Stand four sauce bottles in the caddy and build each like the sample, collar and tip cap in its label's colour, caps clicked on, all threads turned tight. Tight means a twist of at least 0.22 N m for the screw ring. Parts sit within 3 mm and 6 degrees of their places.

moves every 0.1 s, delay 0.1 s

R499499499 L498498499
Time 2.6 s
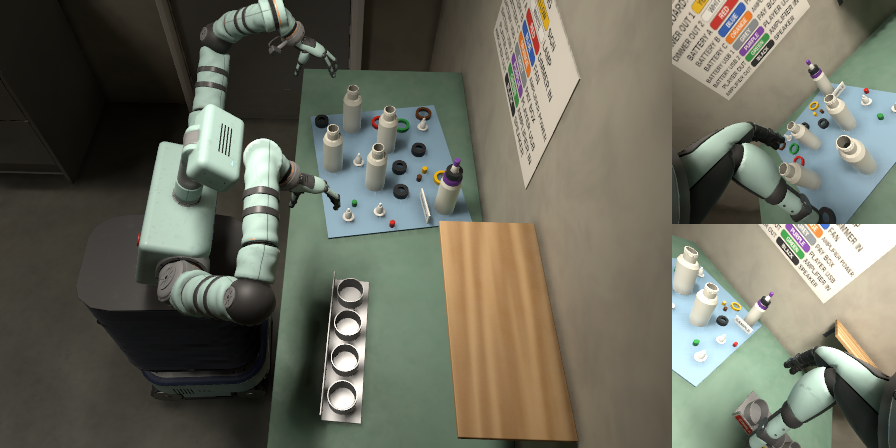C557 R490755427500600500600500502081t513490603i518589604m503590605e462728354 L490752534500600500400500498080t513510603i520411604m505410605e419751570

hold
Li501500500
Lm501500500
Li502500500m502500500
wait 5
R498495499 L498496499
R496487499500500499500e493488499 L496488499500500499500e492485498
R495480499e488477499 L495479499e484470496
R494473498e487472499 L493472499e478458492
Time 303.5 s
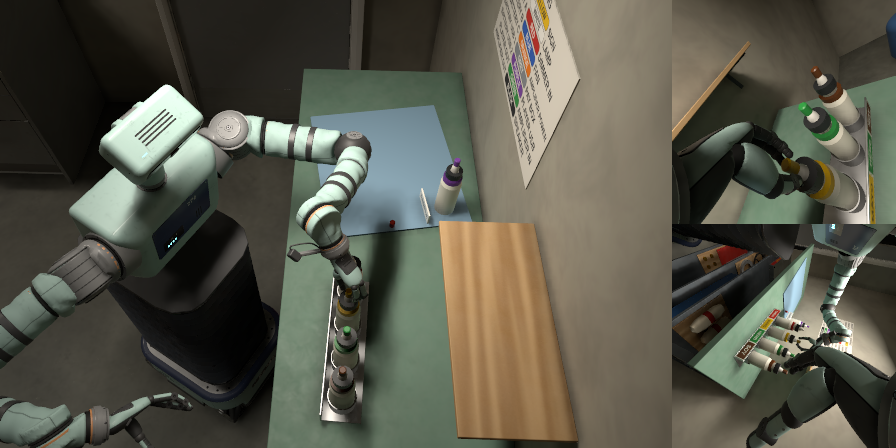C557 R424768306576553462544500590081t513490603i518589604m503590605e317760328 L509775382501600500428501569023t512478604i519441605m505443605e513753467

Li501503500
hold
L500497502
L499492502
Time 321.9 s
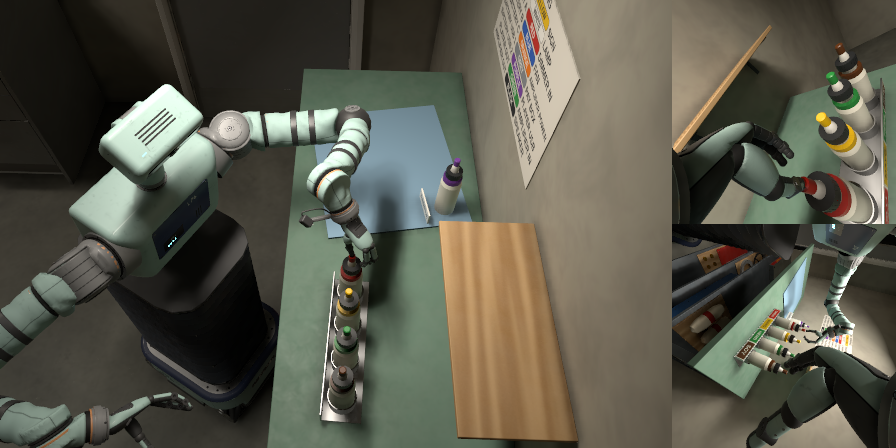C557 R424768307576553462544500590081t513490603i518589604m503590605e317760328 L515769401500600500423500564027t513481605i520441605m505441605e514749484

L491481476500492500500
L487482466500490500500m500499500
L485485460500488500500
L484491456500488500500e488481446
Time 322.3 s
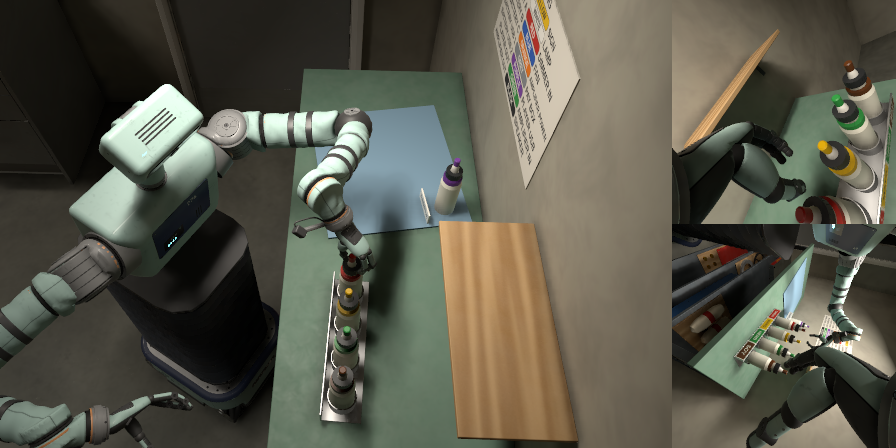C557 R424768307576553462545500590081t513490603i518589604m503590605e317760328 L511762389500600500416500554031t512483605i520439605m505439605e512738467

L484497455499488500500e485488447
L484502456499488499500e481491448
L484506456499489499500e477495448
L485506456499489500500e474499452
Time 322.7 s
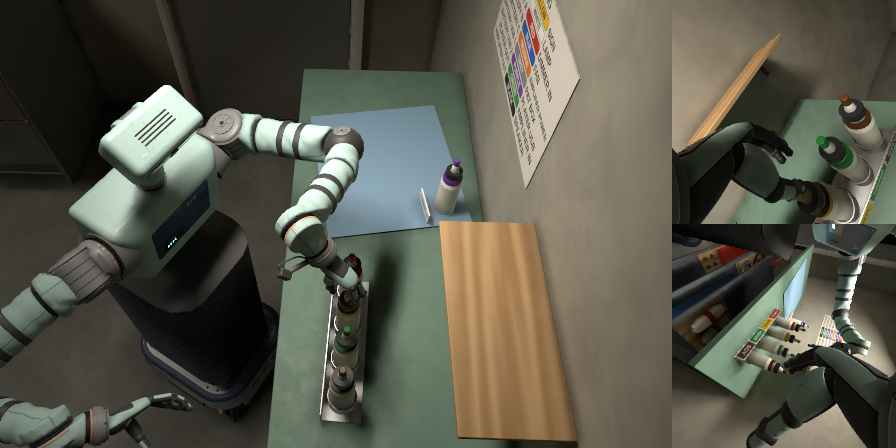C557 R424768306576553462545500590081t513490603i518589604m503590605e317760327 L504762368500600501407499537031t513483605i520439605m505439605e503733444

L486505458499490500500
L487504464499491499500
L491503474498493499500
L495502485498496499500
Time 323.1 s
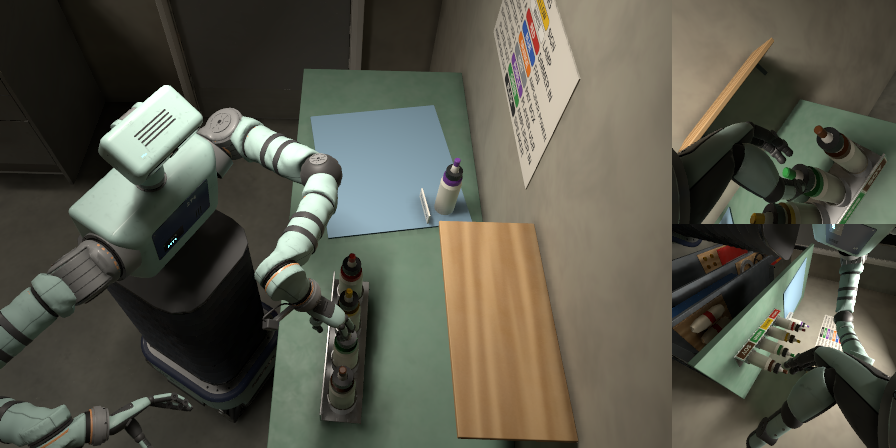C557 R424768306576553462545500590081t513490603i518589604m503590605e317760328 L498764350500600501403499523031t513483605i520439605m505439605e491732427

L498501495
hold
hold
hold
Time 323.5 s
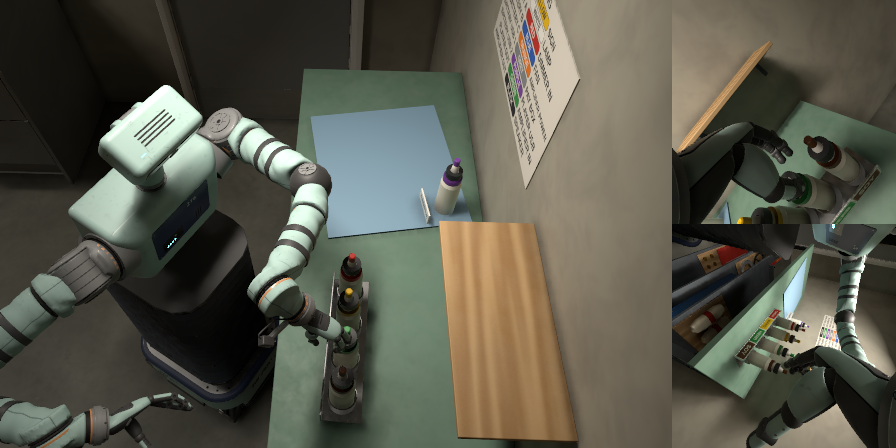C557 R424768307576553462544500590081t513490603i518589604m503590605e317760327 L498765347500600500402500520031t513483605i520439605m505439605e489732425

B500497502
B501489510
B502477521
B504464531
